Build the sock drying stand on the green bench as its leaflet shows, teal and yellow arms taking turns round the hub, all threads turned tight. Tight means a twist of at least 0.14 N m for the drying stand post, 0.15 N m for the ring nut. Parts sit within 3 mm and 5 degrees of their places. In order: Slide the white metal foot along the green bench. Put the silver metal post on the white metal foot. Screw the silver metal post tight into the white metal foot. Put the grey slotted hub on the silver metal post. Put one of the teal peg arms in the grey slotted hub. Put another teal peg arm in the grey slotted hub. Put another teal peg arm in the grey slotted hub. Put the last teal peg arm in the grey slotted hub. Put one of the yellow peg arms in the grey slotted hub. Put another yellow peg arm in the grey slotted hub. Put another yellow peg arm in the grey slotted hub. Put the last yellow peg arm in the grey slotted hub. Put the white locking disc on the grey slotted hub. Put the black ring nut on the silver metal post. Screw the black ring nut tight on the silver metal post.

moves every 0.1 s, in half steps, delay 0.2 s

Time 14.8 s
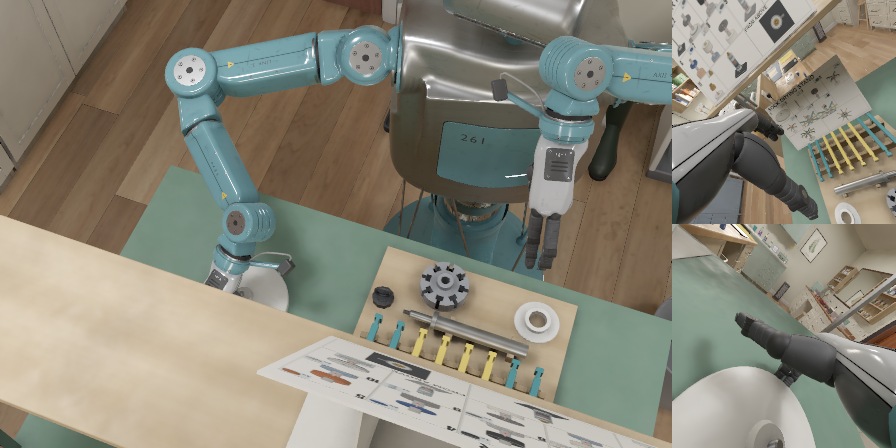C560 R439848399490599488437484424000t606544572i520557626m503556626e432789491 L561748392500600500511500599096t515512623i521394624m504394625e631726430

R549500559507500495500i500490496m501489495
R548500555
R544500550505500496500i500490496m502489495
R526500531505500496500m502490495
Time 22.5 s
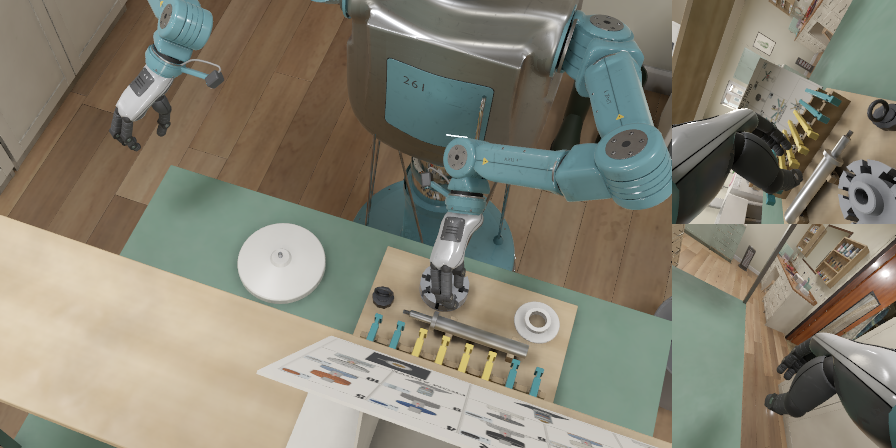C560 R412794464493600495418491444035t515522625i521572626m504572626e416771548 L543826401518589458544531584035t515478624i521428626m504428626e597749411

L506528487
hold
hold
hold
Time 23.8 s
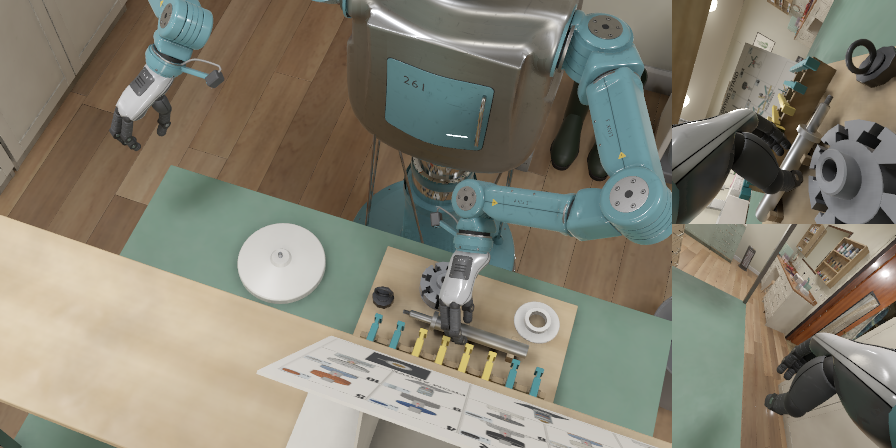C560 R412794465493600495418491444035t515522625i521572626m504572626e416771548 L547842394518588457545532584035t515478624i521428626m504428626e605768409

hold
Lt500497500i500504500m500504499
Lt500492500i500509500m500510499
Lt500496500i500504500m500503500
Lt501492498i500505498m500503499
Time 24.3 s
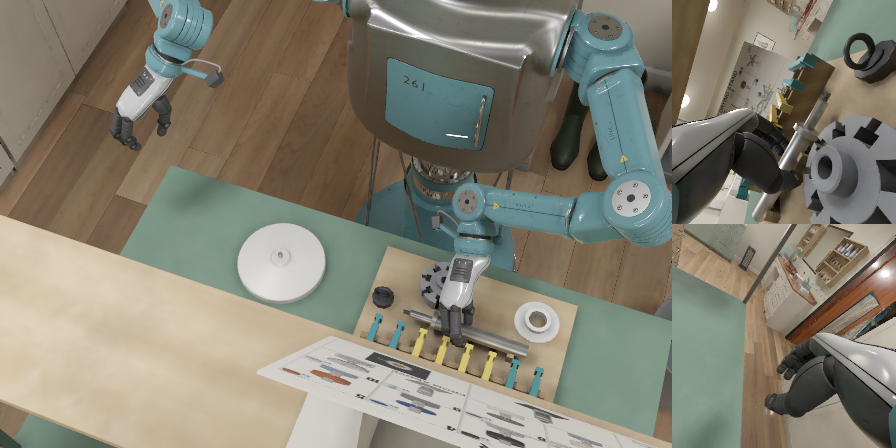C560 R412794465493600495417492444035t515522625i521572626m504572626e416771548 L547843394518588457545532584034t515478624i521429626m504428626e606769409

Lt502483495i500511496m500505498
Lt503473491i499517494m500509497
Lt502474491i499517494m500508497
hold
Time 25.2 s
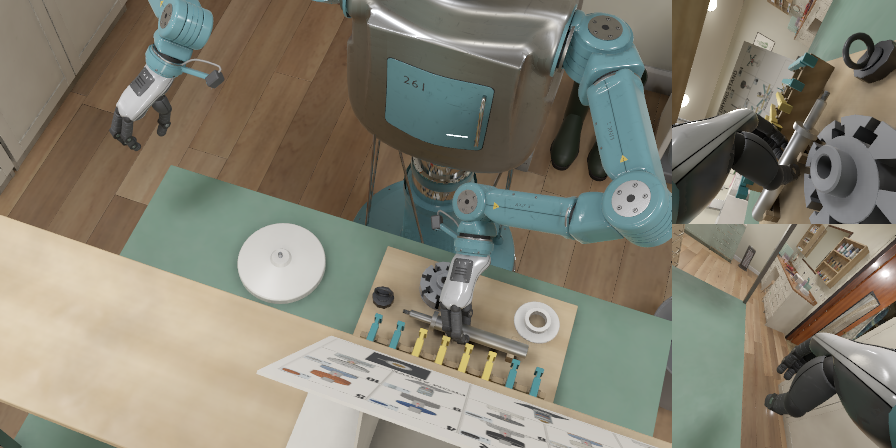C560 R412794465493600495417491444035t515522625i521572626m504572626e416771548 L547843394518588457545532584019t516470624i521436624m504437624e606769409

L496434501501500502500
L482422509506502511500e518452504
L468428516511504517500e518458504
L454442521515506524500e512470504
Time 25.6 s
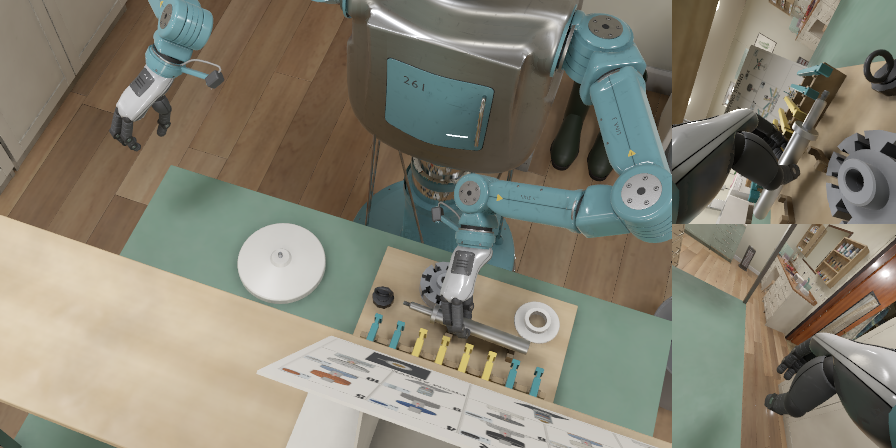C560 R412794464493600495418492444035t515522625i521572626m504572626e416771548 L546834394516589457544532584019t515470624i521436624m504436624e608766409

L447458524517508528500e510486503
L443466525517508530500e509498501
L443468525520508531500e507500502
L445470525520506531500e506500500
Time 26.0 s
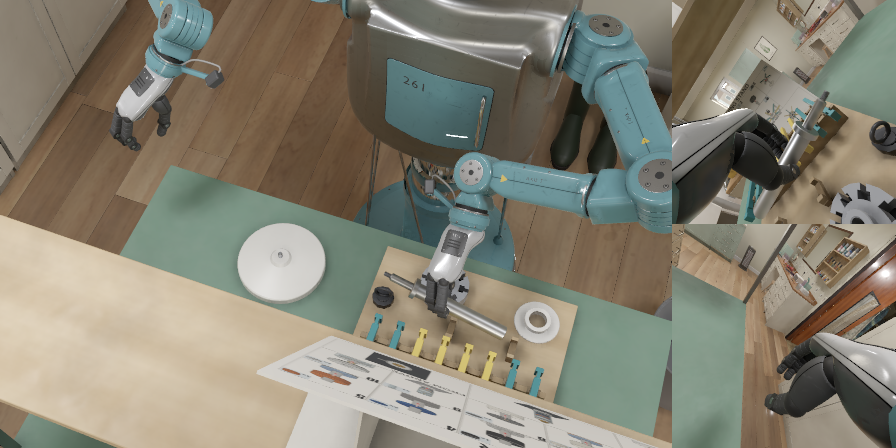C560 R412794464493600495418492444035t515522625i521572626m504572626e416771548 L535823399498595467543530585019t515470624i521436624m504436624e611759410

L445470525518506532500e502502499
L445470525517508530500
L445470525519508529500
L445470525520508531500
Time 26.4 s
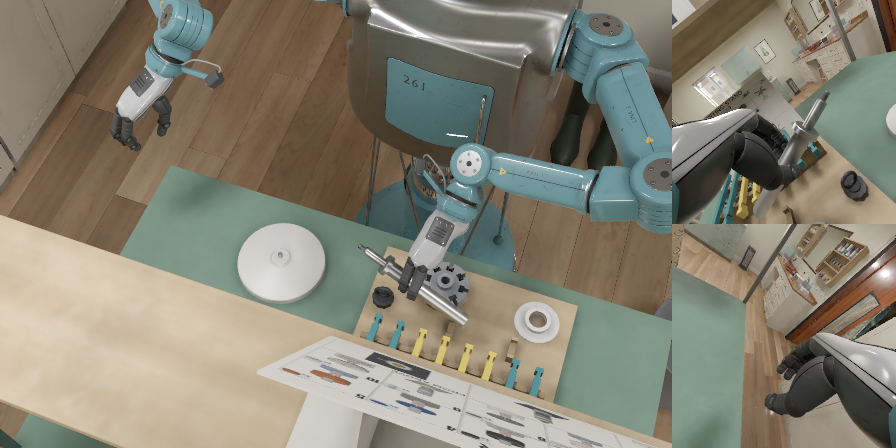C560 R412794464493600495417492444035t515522625i521572626m504572626e416771548 L522817405475595482540527587019t515470624i521436624m504436624e611759410

L445472525518508532500e491514499
L443476525517506530500e486516497
L441478526517506530500e482524496
L441482526518508532500e482530498
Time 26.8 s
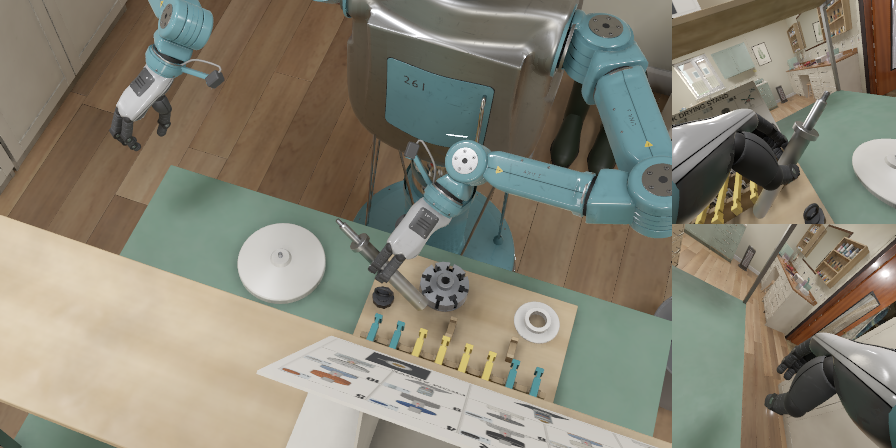C560 R412794464493600495417492444035t515522625i521572626m504572626e416771548 L510810411454589497540524589019t515470624i521436624m504436624e610762410

L443484525518508532500
L441488526520508531500
L439494527519508529500
L438498527517506530500e467556504
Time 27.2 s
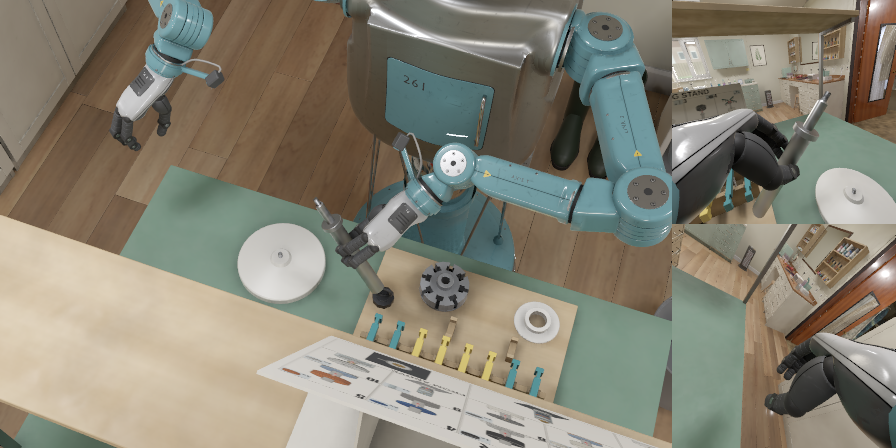C560 R412794464493600495418491444035t515522625i521572626m504572626e416771548 L496806418436576512540520590019t515470623i521436624m504436624e606768409

L438500529518506532500e466558506
L438502529518508532500e464564511
L438504527518508532500e461570516
L436508528519506529500e460576523
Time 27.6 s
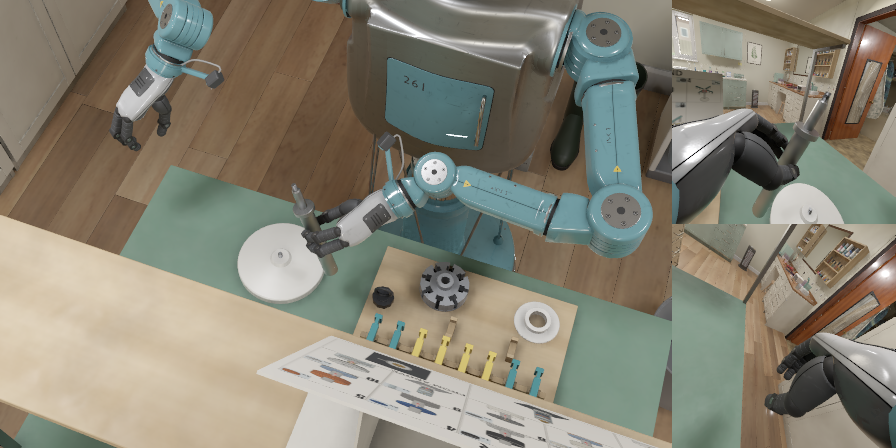C560 R412794465493600495417491444035t515522625i521572626m504572626e416771548 L481805425421555527541516590019t514470623i521436624m504436624e597783410

L439512527519506527500e461578532
L458524520512504521500e475568531
L478534510507502512500e488554526
L493526505e497532514
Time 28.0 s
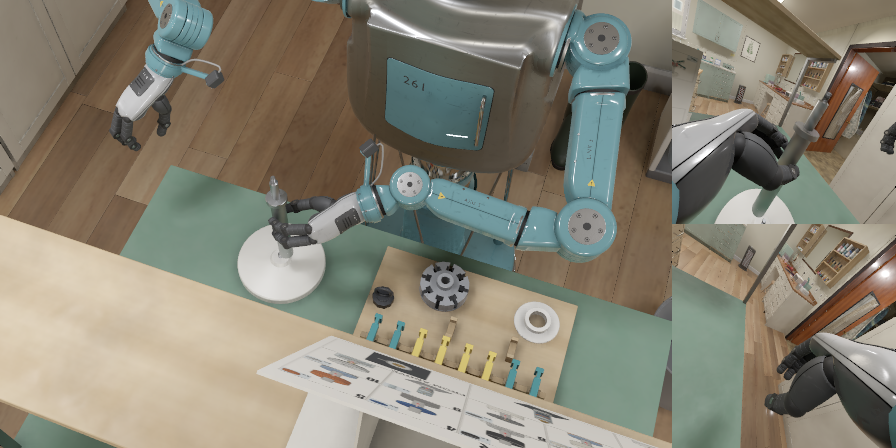C560 R412794465493600495417491444035t515522625i521572626m504572626e416771548 L469806431414536536542512590019t514470623i521436624m504436624e591795415

Le500510504
hold
hold
L499508498504500499500
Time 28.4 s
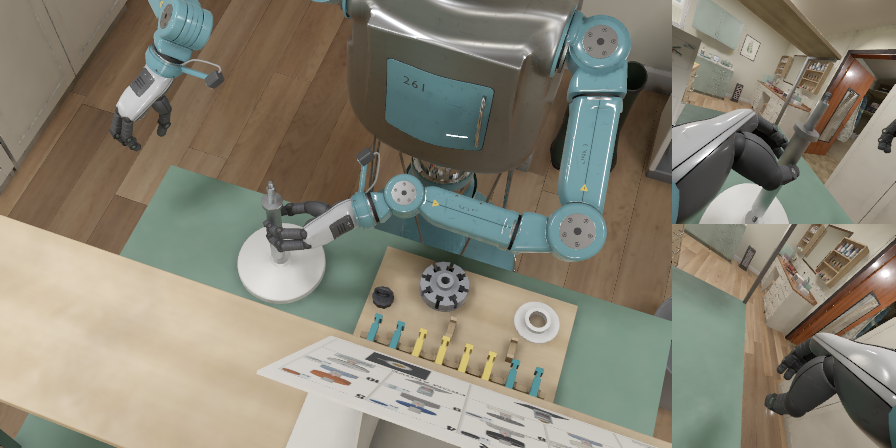C560 R412794464493600495417492444035t515522625i521572626m504572626e416771548 L467811431413533537542512590019t514470623i521436624m504436624e589802418

L499516498508500497500
L500520500m501508497
L500520500
hold
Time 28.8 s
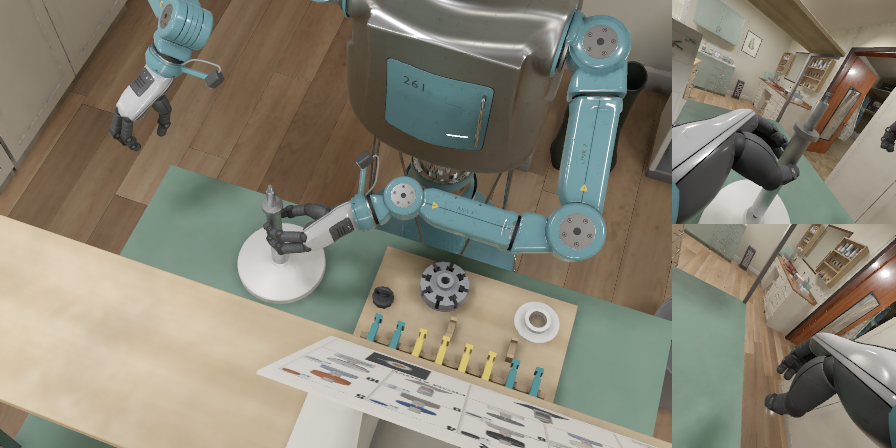C560 R412794464493600495417492444035t515522625i521572626m504572626e416771548 L467813431413532538542509590019t514470623i521436624m504436624e589802418

L500516500
hold
hold
L500506500
L500498500
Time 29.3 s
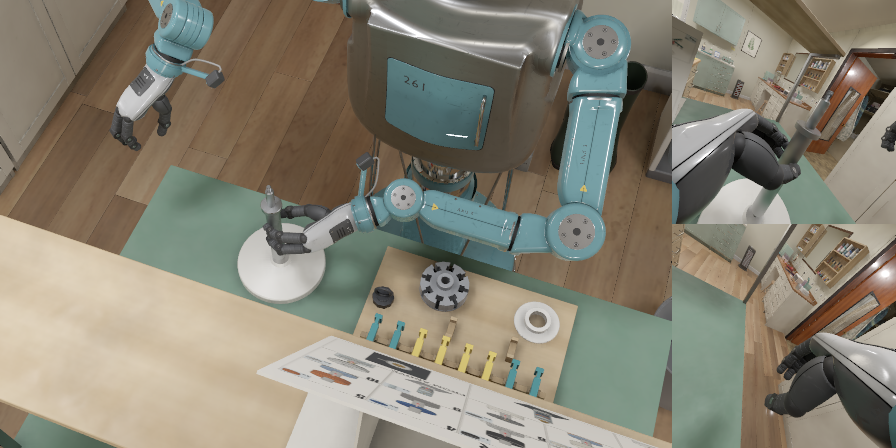C560 R412794465493600495417491444035t515522625i521572626m504572626e416771548 L467813431413532538543509590018t516469623i521436625m505436624e589804419

L500492500
L501488502
L501488502e498484494
Le498488494
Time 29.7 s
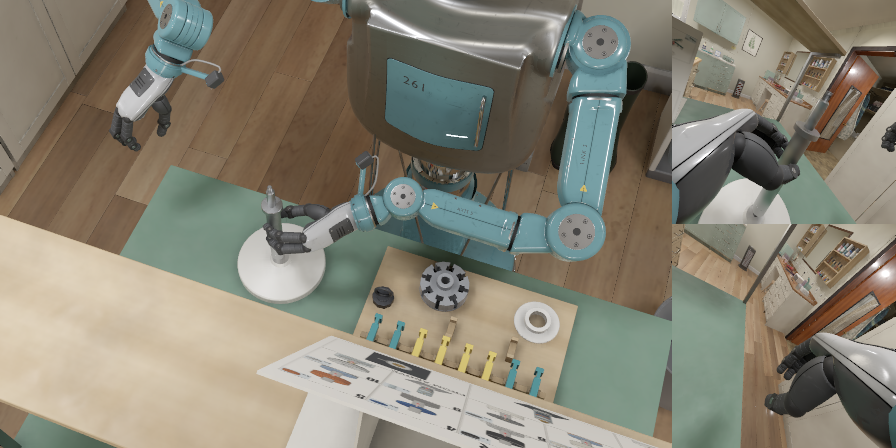C560 R412794464493600495417492444035t515522625i521572626m504572626e416771548 L467812431413533538543508590019t515469623i521436624m505436624e589803418

hold
hold
L501506497501500497500
L502514499500500496500
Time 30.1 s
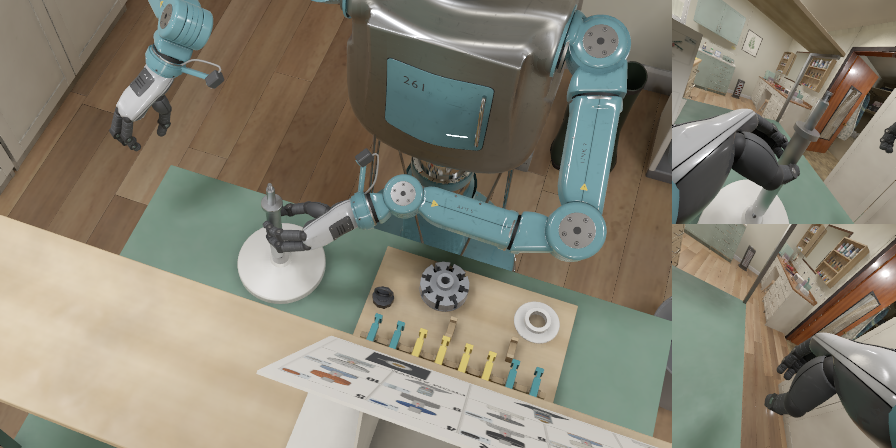C560 R412794464493600495417492444035t515522625i521572626m504572626e416771548 L467811431413533538542508590019t515469623i521436624m505436624e589801418

L502518499500500496500
L500518500
hold
L500504500
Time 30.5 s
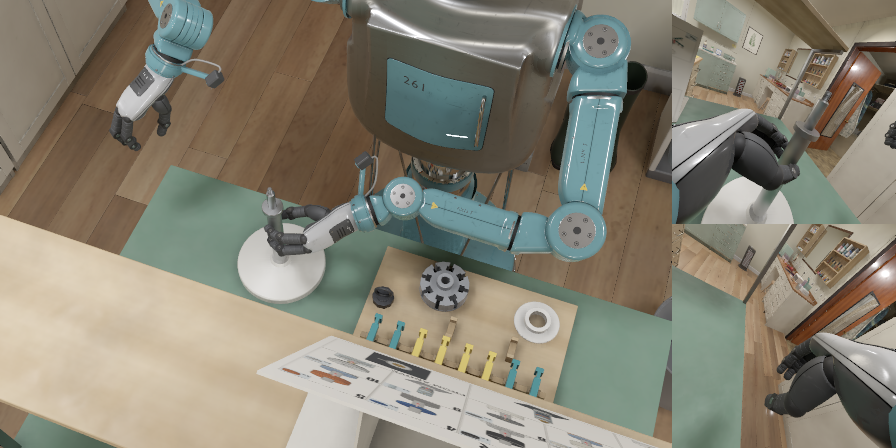C560 R412794464493600495417491444035t515522625i521572626m504572626e416771548 L467814431414535538543507590019t515469623i521436624m505436624e589801418

hold
hold
R509498495500484500500t500495500i500505500m500505500 Lt501487497i500508498m500504499
R517494489501470502500t500494500i500506500m500506500 Lt499500500i500501500m500501500
R521492488501464502500 Lt500501500i500499500m500499500
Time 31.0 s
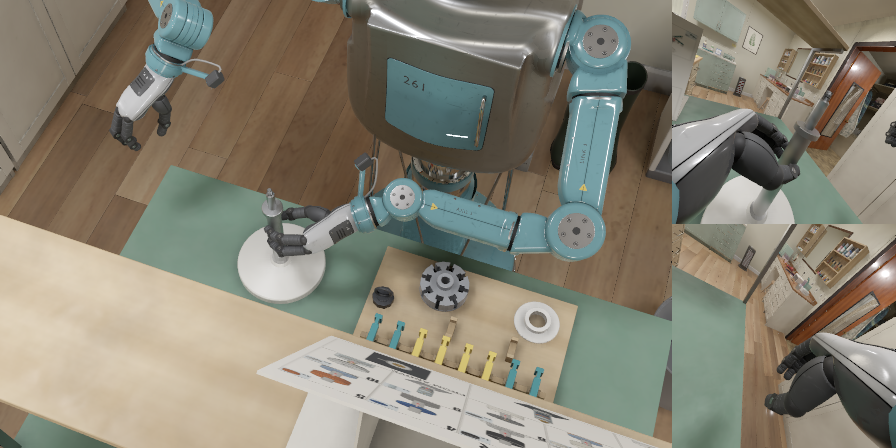C560 R412794464493600495418492443035t515522625i521572626m504572626e416771548 L467815431414535538543507590019t515469623i521436624m505436624e589802418

R521492488502462499500 L504502499t500501500i500498500m500498500
R519492489502462499500 L527492488t500501500i500498500m500498500
R521492488500462500500 L554482478501498497500t500502500i500498500m500497500
R523492487501462502500 L570484476500494487500t500509500i500492500m500492500e559454476
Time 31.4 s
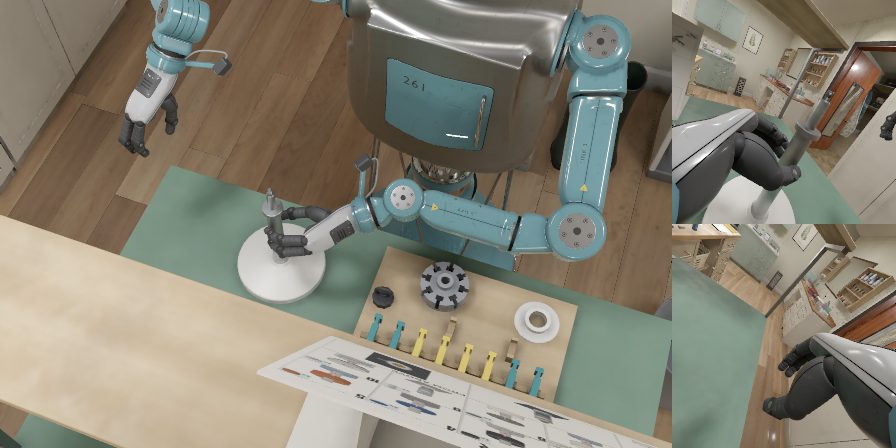C560 R417793462494600495439492421046t515516625i521578626m504578626e417767552 L470815430414535538543507590023t516472624i521433625m505434625e591802417

R521492488501464502500 L574494481498490477500i500493500e552440474
R519494487500464500500 L567504486495488470500t500508500m500494500e541440478
R519494487500462500500 L562510490496488467500i500498500e528444483
R519492489500462500500 L559510493498486465500e518446485
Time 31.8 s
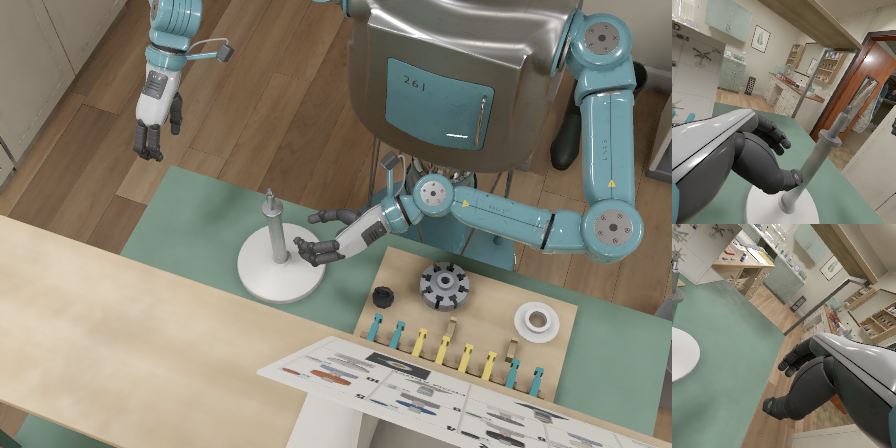C560 R421791459494600494460492409046t515516625i521578626m504578626e418766553 L483813426417544533538503592038t516479624i521426625m505427625e601794414

R521492488503464501500 L557512494498486465500e513450489
R521492488503464501500 L557512492496486465500e509454490
R521494488500462500500 L557512492496486465500e506460493
R519494489500462500500 L557512492496486465500e502462495
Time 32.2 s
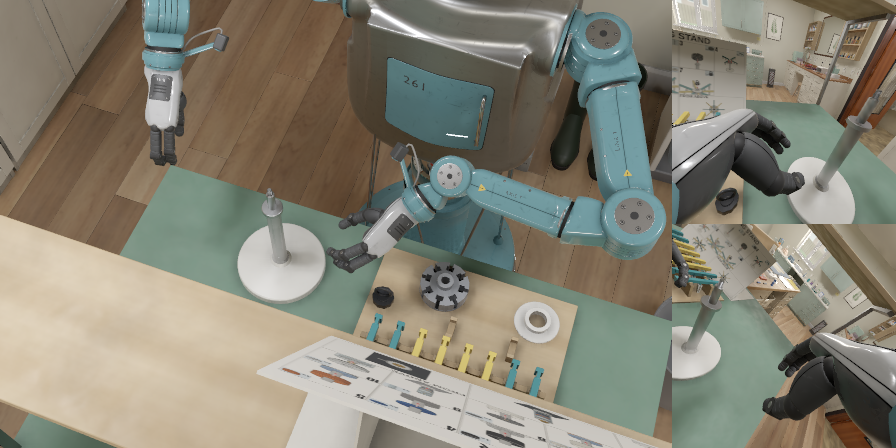C560 R426789456495600493487493401046t515516625i521578626m504578626e417768551 L496816424427564523528497596041t515482624i521425625m505425625e605783411

R521492488501464502500 L557512492496486465500e499462496
R520494486503464501500 L557514492498486465500e496464495
R520494486503464501500 L557512492498486465500
R521494488503462501500 L557512492498486465500
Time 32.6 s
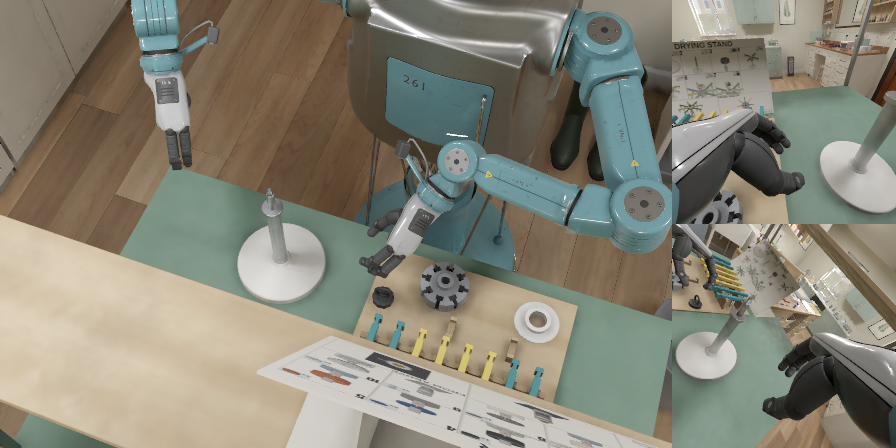C560 R430788454497600493515493401046t515516625i521578626m504578626e416772545 L509819422443581514517495598041t515482624i521425625m505425625e607775410

R521492488501462502500 L555512493496486465500
R521492488500464500500 L555514493496484465500
R519492487503464501500 L554516491496484465500
R519494489503464501500 L554514491498486465500e485480499
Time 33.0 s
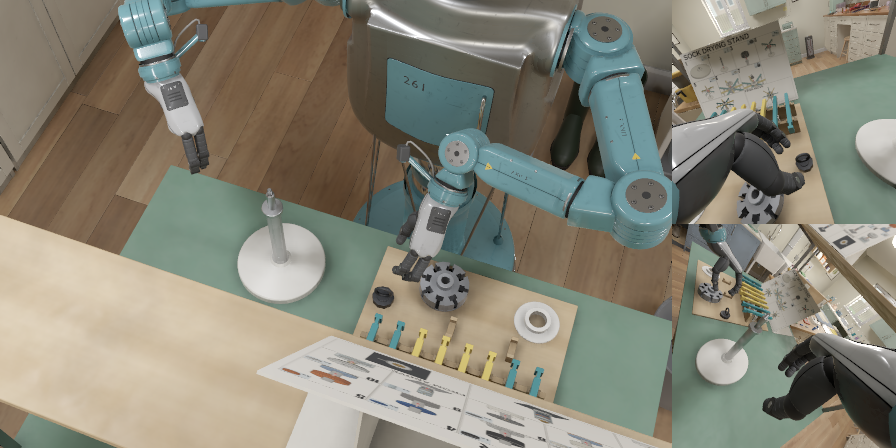C560 R435786451498600493541494409046t515516625i521578626m504578626e415778535 L522822420464593507505495600041t515482624i521425625m505425625e606770409

R521494488503462501500 L554516491498486467500e485482501
R521492488501464502500 L552522491496486467500
R519492489500466500500 L547528493496488472500e483492500
R512498491500478500500 L528520496498492482500e487492499
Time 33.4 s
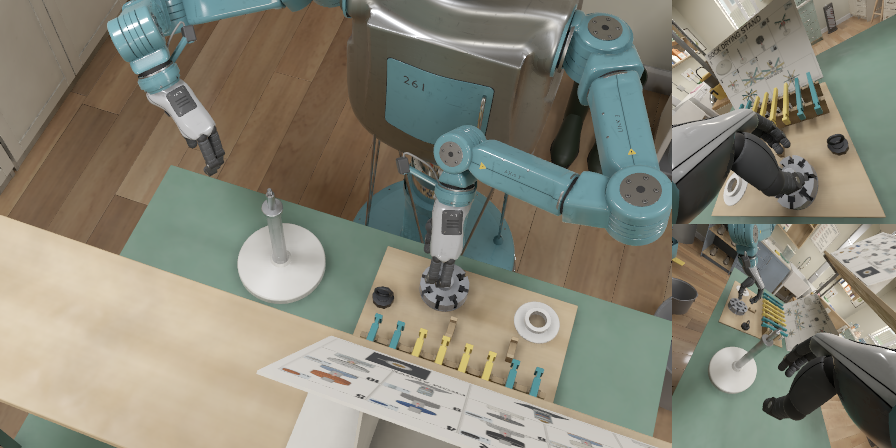C560 R439785448499600494565496424046t515516625i521578626m504578626e416780525 L535826417487599502493497600041t515482624i521425625m505425625e603766409

L509506497e494496500
L502500499e498498501
hold
R500500500
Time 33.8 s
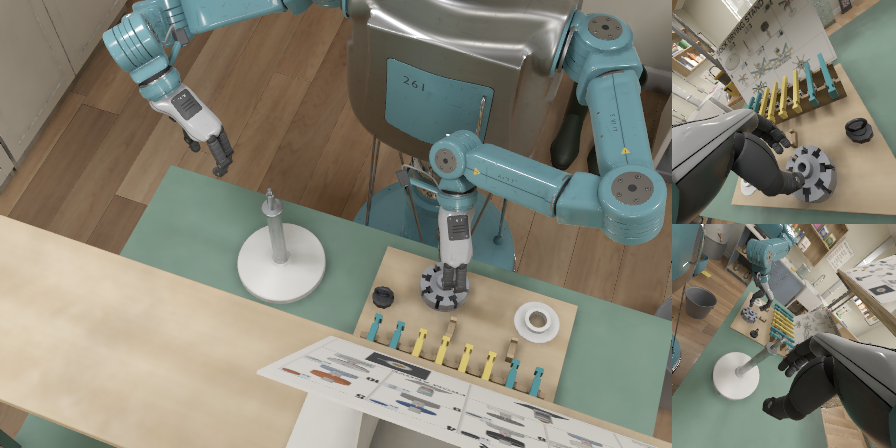C560 R441784447500600494574496433046t515516625i521578626m504578626e416781519 L540829416498600500488500599041t515482624i521425625m505425625e601765409

R502498499502498499500 L500504500
R509496495503484501500 L502522499501500497500
R517494489501470502500 L504538500
R520494486501464502500 L504528499499498498500
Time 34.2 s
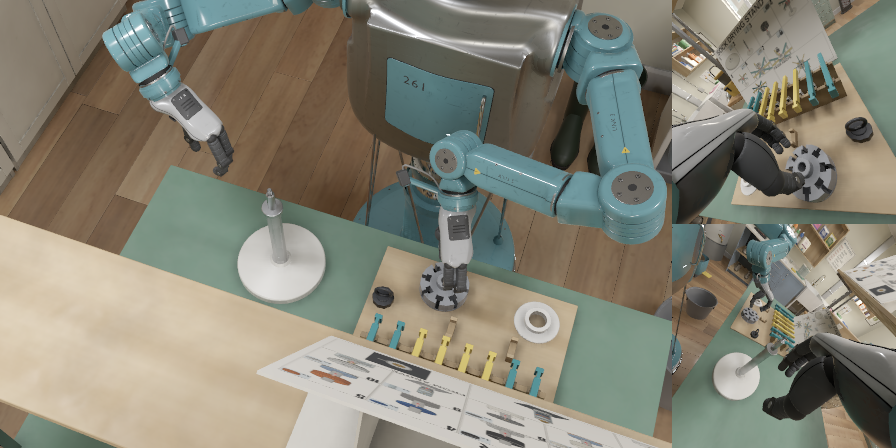C560 R441784447500600494575496434046t515516625i521578626m504578626e417781518 L541830416498600500488500599041t515482624i521425625m505425625e601765409

R521494488501464502500e509488460 L502510499
R521492488502464499500e508476463 L500500500
R519492489502462499500e508474465
R520494486501462502500e510474464
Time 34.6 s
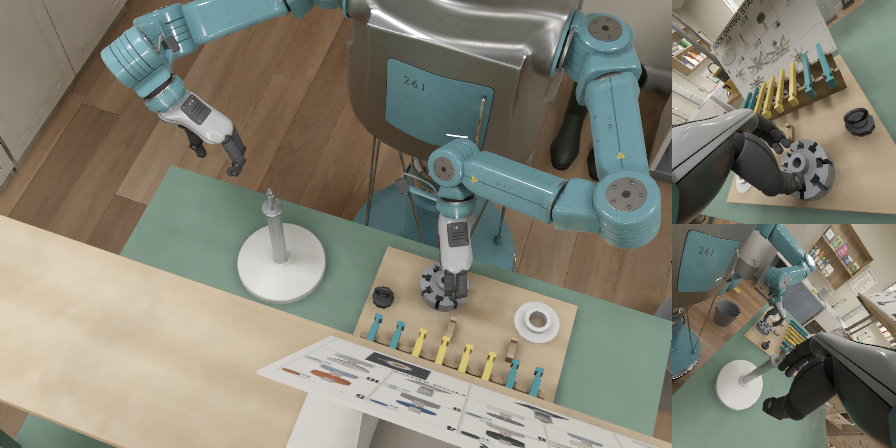C560 R446783444500600495590498456046t515516625i521578626m504578626e418780509 L541835416500600500487500599041t515482624i521425625m505425625e600769409

R520494486501464502500e511474466
R521492488501464502500e513474465
R521492488501464502500e515474465
R521492488503464501500e517472464
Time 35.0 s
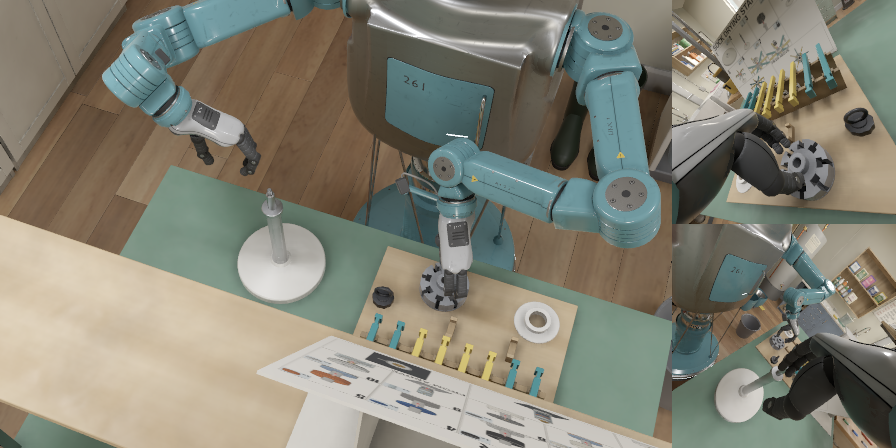C560 R451781441501600496599499486046t515516625i521578626m504578626e421773500 L541835416500600500487500599041t515482624i521425625m505425625e600769409

R521492488503462501500e518470463
R521492488500462500500e519470465
R521494488500464500500e521472465
R521494488501464502500e522468468
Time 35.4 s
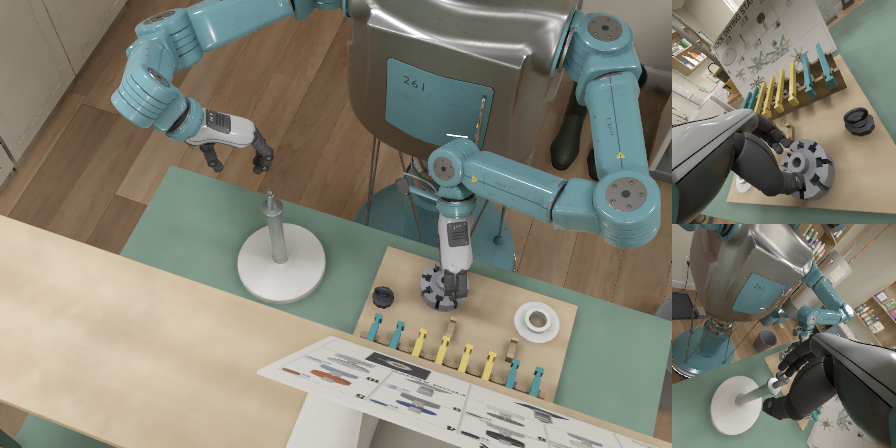C560 R455779439501600498599499511046t515516625i521578626m504578626e424768494 L541835416500600500487500599041t515482624i521425625m505425625e600769409

R520494486501464502500e523454470
R520492486501462502500e524444478
R521492488501462502500e528440477
R521492488503464501500e532434477
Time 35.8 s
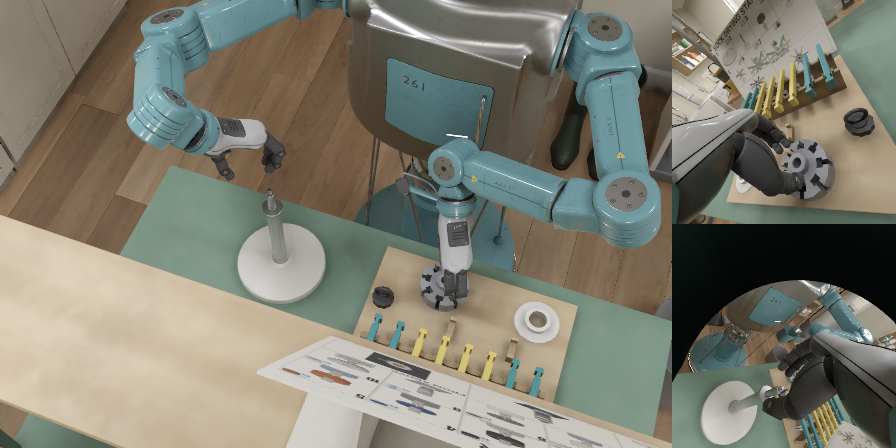C560 R459778436501600498593500537046t515516625i521578626m504578626e429761487 L541835416500600500487500599041t515482624i521425625m505425625e600769409

R521494488503464501500e540434481
R521500488501464502500e542440480
R521510488501466502500e544450480
R514528491500474500500e529474485
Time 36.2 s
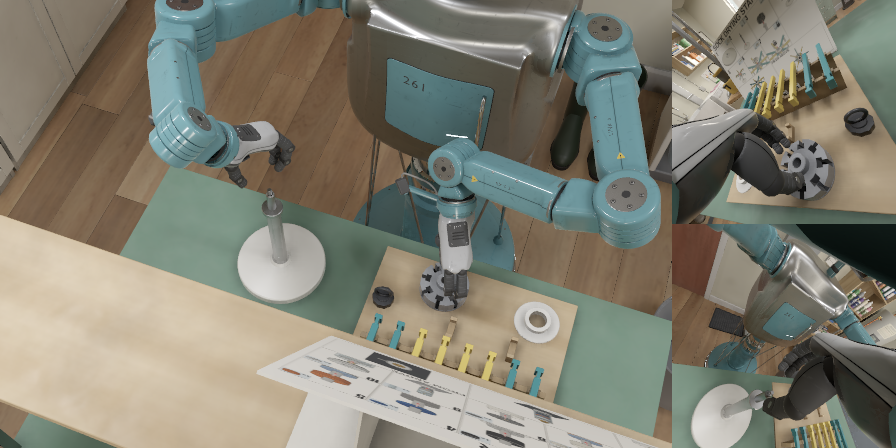C560 R464777434501600500579500562046t515516625i521578626m504578626e436747482 L541835416500600500487500599041t515482624i521425625m505425625e600769409

R506538493500486500500e509498495
R502528499500494500500
R500512500
hold
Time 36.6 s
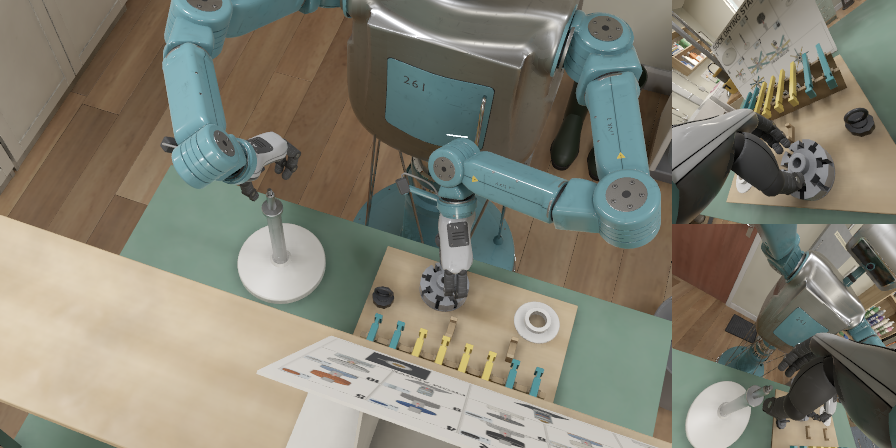C560 R466783432500600500568500573046t515516625i521578626m504578626e441742479 L541835416500600500487500599041t515482624i521425625m505425625e600769409

hold
R501522502
R501546502
R500560500
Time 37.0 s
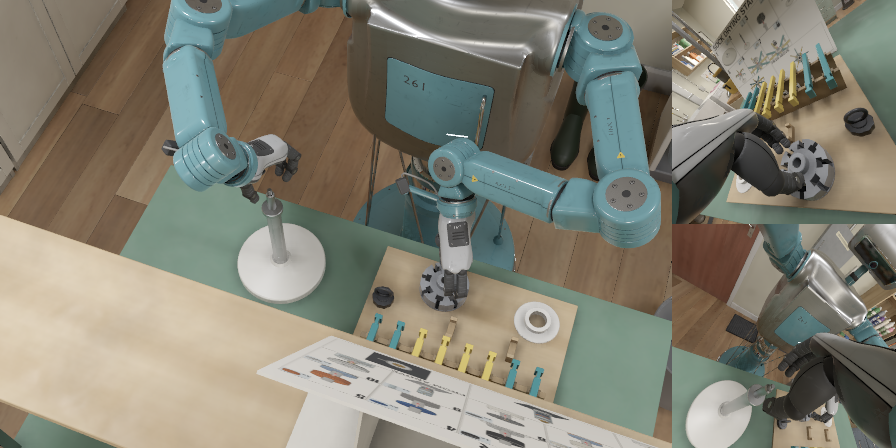C560 R466783432500600500568500573046t515516625i521578626m504578626e441742479 L541835416500600500487500599041t515482624i521425625m505425625e600769409

R502560499e492520501
R503554501498500501500
R501544502
R500528500
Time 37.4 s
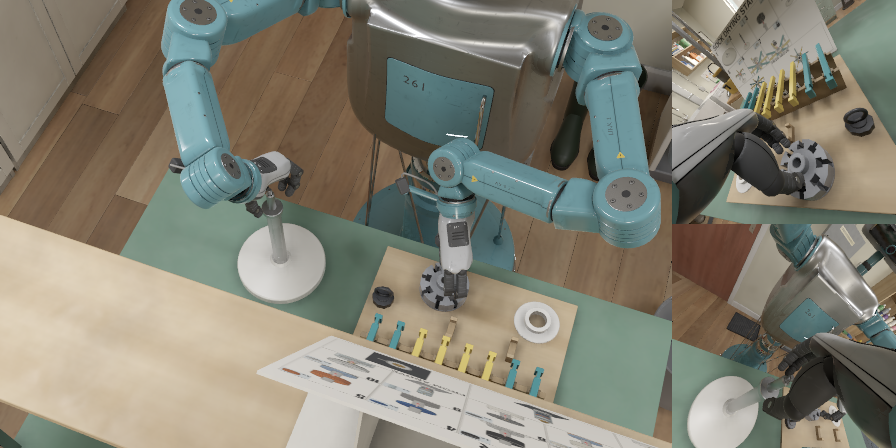C560 R467797432500600500568500573046t515516625i521578626m504578626e439748479 L541835416500600500487500599041t515482624i521425625m505425625e600769409

hold
hold
hold
R500500500501502502500t500505500i500497500m500497500
R500500500501506502500t500510500i500491500m500491500
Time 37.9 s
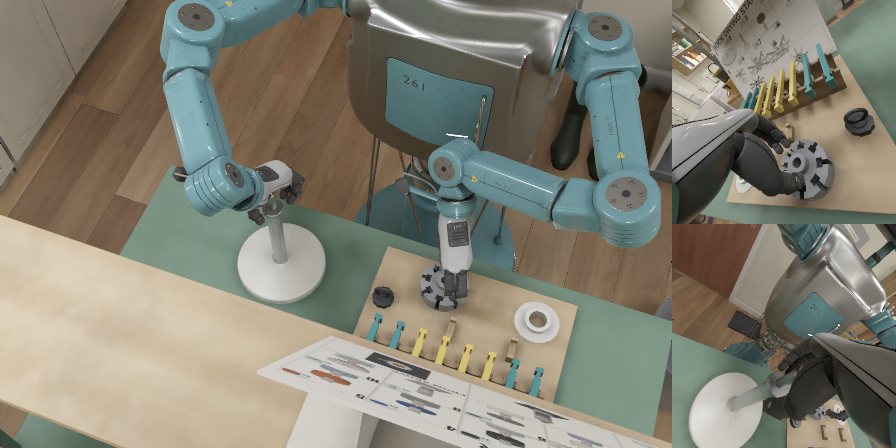C560 R467801432500600500568500573046t515516625i521578626m504578626e438749479 L541835416500600500487500599041t515482624i521425625m505425625e600769409

R500500500500508500500t500512500i500488500m500487500
R500498500500508500500t500504499i500498499m500499499
R500500500500510500500t501508498i500498499m500501499
R500500500500518500500t502515496i500494498m500500498
